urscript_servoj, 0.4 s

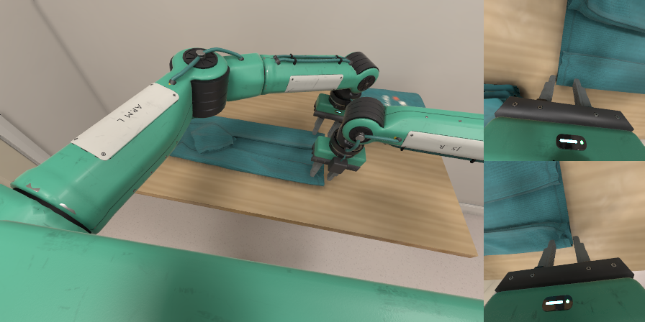R joints 85 46 -100 121 -99 75 -100, 474 -158 37, 1 9 -100, -7 -99 -9, 36. L joints 85 -13 -99 52 90 -85 -119, 628 -167 39, -1 8 -100, 7 99 8, 36. Torso joints 562. Base. Camera 126 9 562, 56 9 -82, 15 -99 0
servoj([1.4829, 0.8008, -1.7452, 2.1063, -1.7352, 1.3105, -1.7453]) # right
rq_move(171) # right
servoj([1.4875, -0.2287, -1.7272, 0.9018, 1.5642, -1.4892, -2.0742]) # left
rq_move(171) # left
set_torso([0.562])
set_base([0.000, 0.000, 0.0000])

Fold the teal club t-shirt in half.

servoj([1.4513, 0.7941, -1.7601, 2.0938, -1.7725, 1.2882, -1.7426]) # right
servoj([1.4577, -0.2269, -1.7372, 0.8888, 1.5439, -1.4686, -2.0836]) # left
